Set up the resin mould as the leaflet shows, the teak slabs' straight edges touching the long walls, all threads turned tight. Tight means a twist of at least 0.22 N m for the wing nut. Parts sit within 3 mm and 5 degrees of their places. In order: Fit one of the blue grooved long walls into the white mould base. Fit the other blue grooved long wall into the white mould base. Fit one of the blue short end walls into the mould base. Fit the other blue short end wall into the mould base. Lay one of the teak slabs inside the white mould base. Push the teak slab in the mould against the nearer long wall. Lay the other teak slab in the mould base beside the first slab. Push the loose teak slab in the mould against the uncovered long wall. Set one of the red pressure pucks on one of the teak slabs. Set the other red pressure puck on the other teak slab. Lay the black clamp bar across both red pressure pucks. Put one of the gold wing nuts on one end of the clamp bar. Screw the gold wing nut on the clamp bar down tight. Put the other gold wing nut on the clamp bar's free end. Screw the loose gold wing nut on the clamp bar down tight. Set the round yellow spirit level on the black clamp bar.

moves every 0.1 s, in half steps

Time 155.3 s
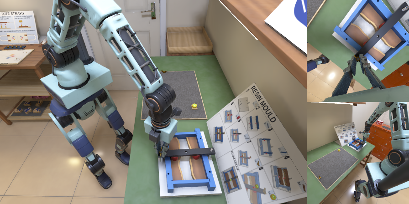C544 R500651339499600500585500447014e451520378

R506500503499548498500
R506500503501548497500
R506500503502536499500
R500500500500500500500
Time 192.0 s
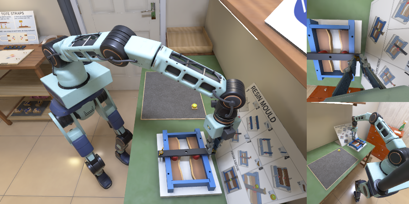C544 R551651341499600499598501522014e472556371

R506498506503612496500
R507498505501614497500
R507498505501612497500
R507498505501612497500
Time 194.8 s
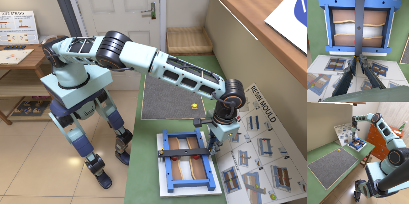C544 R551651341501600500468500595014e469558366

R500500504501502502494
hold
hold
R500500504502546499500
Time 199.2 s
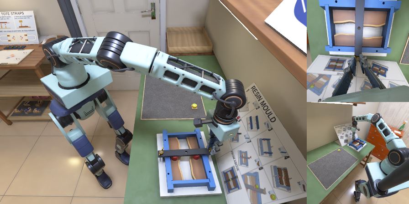C544 R551651341500600500472500596014e470559366

R501500506502594499500
R501500506502610499500e502494508
R501500506502614499500
R502500508502614499500
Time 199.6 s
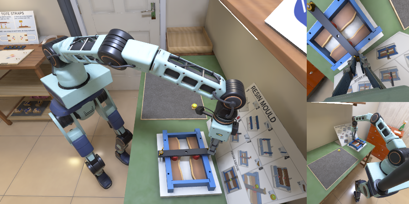C544 R551651341500600500550500586014e471558368

R504500507501614497500
R504500507501612497500
R504500507501612497500
R506500506503614496500
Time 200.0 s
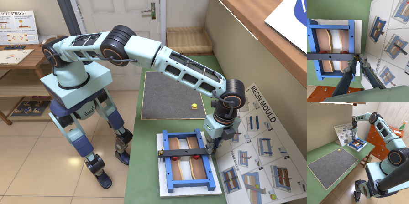C544 R551651340500600499598500521014e472556371

R506500506503612496500
R506500506501612497500e505498509
R507498505501612497500
R507498505503612496500
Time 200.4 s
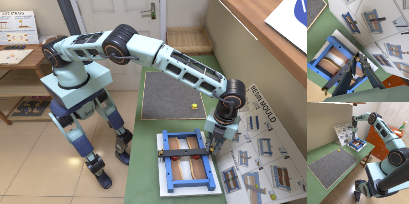C544 R551651340499600500582500442014e474556373

R507498505500608496500
R506498503500592496500
R506498503501568497538
R506498503499516498500
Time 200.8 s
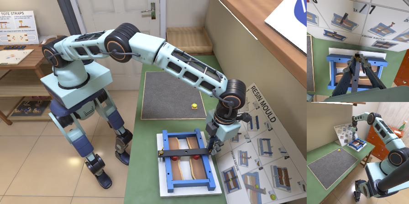C544 R552651341500600500538500407021e475556376

R504500503499464498500
R501500502500424500500
R500500500498400501500
R500500500498390501500
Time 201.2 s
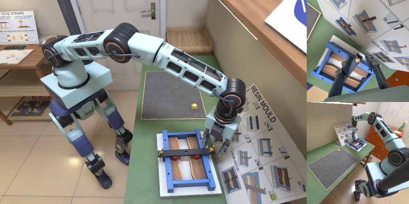C544 R552651341500600499584500445052e474556375

R500502500500390500500
R500502500501390502500
R497502499498388501500
R498502501498388501500e489502481
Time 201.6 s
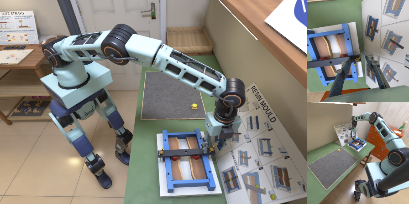C544 R552651342500600500597500525052e473556372

R497502499498390501500
R499502498501390502500
R499502498501388502500
R499502498500388500500
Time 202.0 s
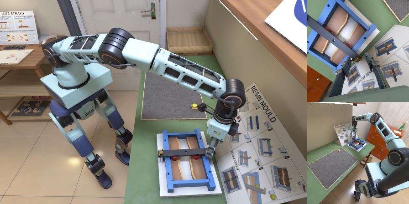C544 R551651341500600500555500583052e471557369

R497502499498392501460
R498500501498390501460
R501500502499396503460
R499500498501436502467
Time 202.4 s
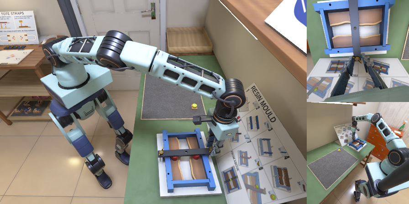C544 R551651341500600500472500596023e470558367

hold
hold
hold
hold
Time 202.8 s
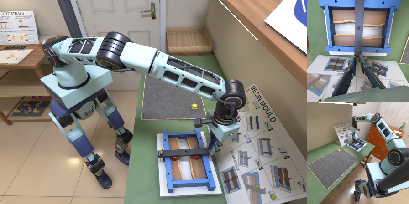C544 R551651341500600500468500595014e470559366

R500500504500500500494
hold
hold
R500500504500548500500
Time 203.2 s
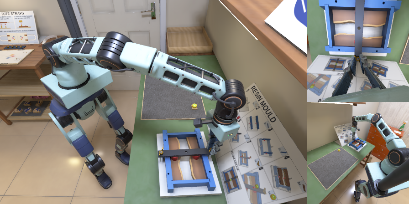C544 R551651341500600500472500596014e470559366

R501500506502594499500
R501500506502610499500e502494508
R501500506502614499500
R502500508502612499500
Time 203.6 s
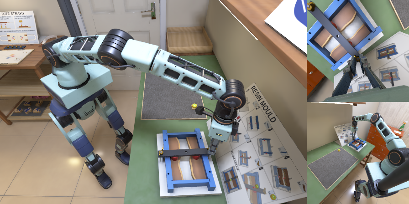C544 R551651341500600500550500586014e471558368

R504500507502610499500
R504500507502586499500
R504500507501562497500
R504500507501552497500
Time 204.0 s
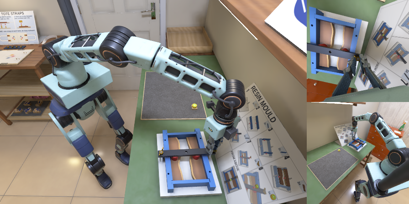C544 R551651340500600499589500545014e472557370

R504500507502548499500
R506500506502548499500
R506500506501548497500
R506500506501548497500
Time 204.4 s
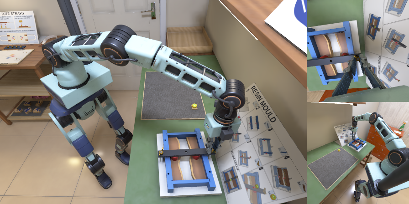C544 R551651340500600499599500512014e473556372

R506500506501548497500
R506500506501550497500
R506500506501548497500
R506500506501548497500
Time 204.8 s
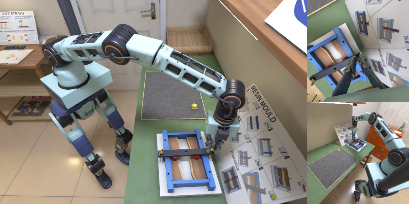C544 R551651340499600500597500478014e473556373

R507500505501550497500e500500500
R507500505501550497500
R507500505501548497500
R507500505501536497500
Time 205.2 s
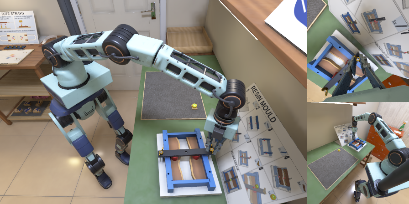C544 R551651340499600499585500448014e474556374

R507500505501526497500
R507500505501520497500
R500500500500496500500
hold
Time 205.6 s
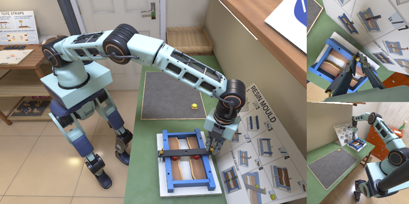C544 R551651341499600499583500445014e474556374

hold
hold
hold
R504500503500514500500
R506500503501526497500
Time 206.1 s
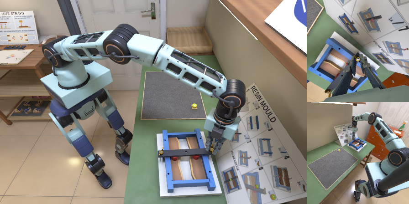C544 R551651341499600499581501442014e474556374

R507500505501520497500
hold
hold
R500500500500500500500
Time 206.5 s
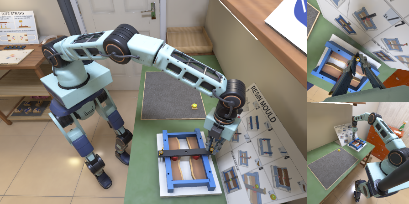C544 R551651341499600500577500436014e474556374

hold
hold
hold
R501500502500500500520
hold
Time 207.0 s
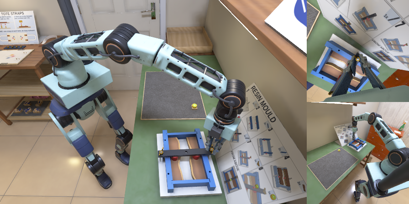C544 R551651341499600499577500437015e474556374

hold
R500502500
R500502500500502500512
R503484505502504499500
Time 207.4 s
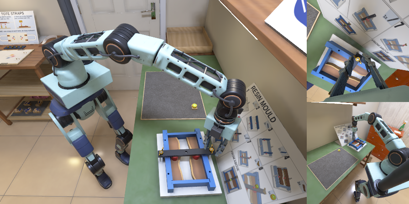C544 R551651341499600499577500436040e474556374

R503462514501504497500
R504462544499500498500
R501482580500496500500
R500498603500494500500
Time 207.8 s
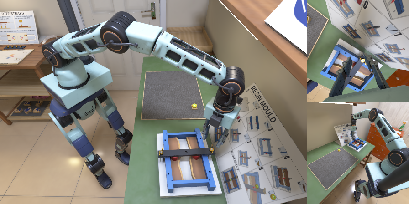C544 R552645350500600500577500436046e473547379

R499500606500494500500
R498500607500492500500
R499500606501492502500
R499500606501494502500
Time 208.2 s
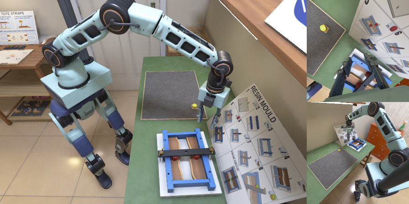C544 R551645373500600499580499440046e473538389

R499500608503494501500
R499500608502494499500e502480540
R499500606500494500500e502486540
R498502604501494502500
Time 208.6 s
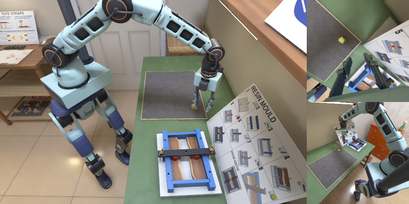C544 R551645396500600499583499444046e473533399

R498504604501494502500
R499524590500494500500
R499550569502494499500
R500560541
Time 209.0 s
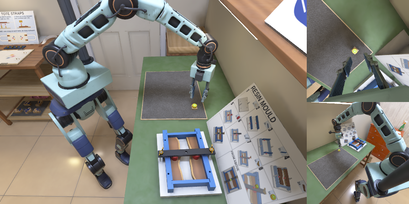C544 R550651416500600499585500448046e475535408

R500548516
R501526502
R499512498
hold
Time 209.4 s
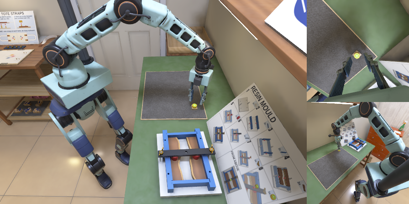C544 R550658418500600500585500448046e478539409

hold
R500500500
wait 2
R497522502
R493544504
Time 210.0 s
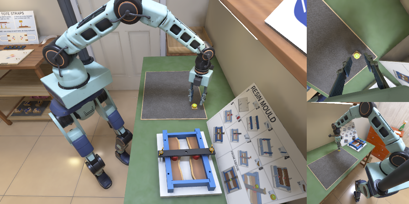C544 R550659418500600500585500448046e478539409

R494546501
R498532501
R500516500500498500500
hold
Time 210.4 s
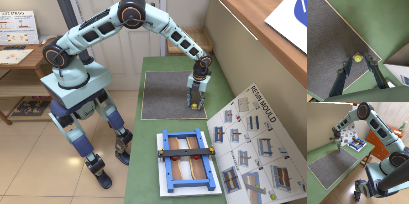C544 R549667418500600500586500448047e480543409

hold
R500500500500500500468
hold
hold
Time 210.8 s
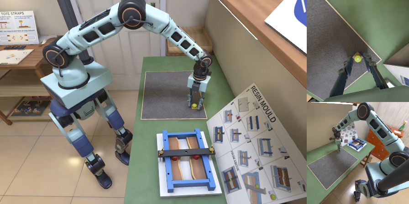C544 R549667418500600500586500449034e480543409

hold
hold
hold
hold
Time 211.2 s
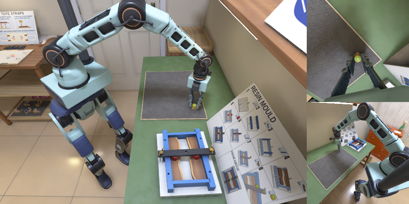C544 R549667418500600500586500449024e480543409

hold
R500474500
R500448500
R497422495
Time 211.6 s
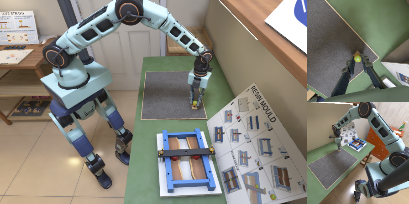C544 R549659418500600500586500449024e478540409

R494410485e470450487
R488416458500502500500e467452473
R479434429
R473464410
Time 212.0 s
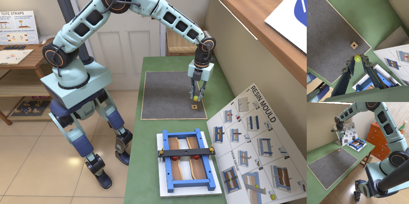C544 R546643407501600500585499448024e471529404

R470488400
R469500396499502503500
R469498396
R469500398
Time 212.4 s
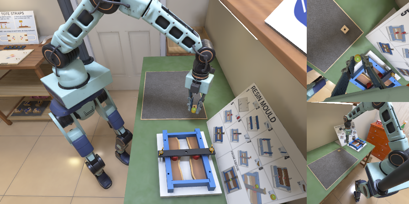C544 R539642385500600500585500447024e466526394

R470500397
R469500396498502501500e480502447
R469500396e478504448
R469500396500502500500
